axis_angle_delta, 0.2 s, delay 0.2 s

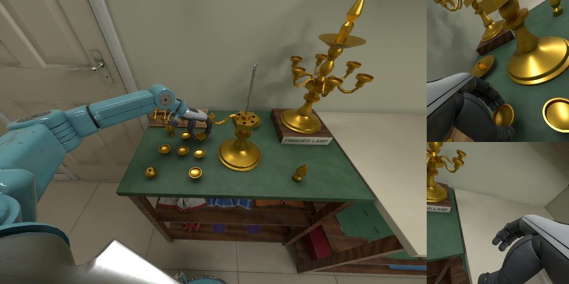R 455 -332 294, 5 12 -99, 91 -41 0, 52, tips 15 13 124, 24 80 125, 6 80 125. L 577 283 40, -3 -8 -100, -82 58 -2, 37, tips 16 -21 124, 23 -72 125, 7 -72 125. Base. Camera 172 34 489, 63 30 -72, 43 -90 0

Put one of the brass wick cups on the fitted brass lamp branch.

right position: 0.0 0.0 0.0; gripper: 5.2; thumb: 0.0 0.0 0.0; index: 0.0 0.0 0.0; middle: 0.0 0.0 0.0
left position: -0.7 -1.1 7.4; rotation: -0.19 -0.10 -0.98 1.7; gripper: 2.2; thumb: 0.1 -1.4 -0.3; index: -0.1 0.6 -0.1; middle: 0.0 0.8 -0.2
